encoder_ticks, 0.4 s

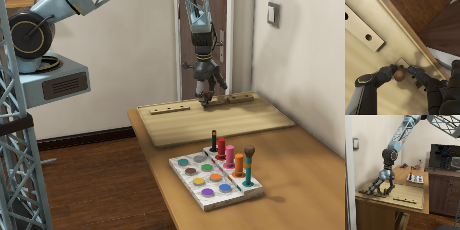R joints 29 57 33 104 -55 29 20, 739 -35 41, 11 4 -99, 93 34 12, 27, tips 0 -27 176, 30 122 160, 0 23 178, -30 115 165. Torso joints 610. Camera -374 -1220 690, 56 72 -41, 78 -63 -4
2381,2693,2428,3232,1418,2382,2272,27,0,-27,176,30,122,160,0,23,178,-30,115,165,610

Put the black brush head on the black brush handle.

2382,2699,2438,3218,1434,2412,2256,26,0,-26,176,30,124,158,0,24,178,-30,121,160,610
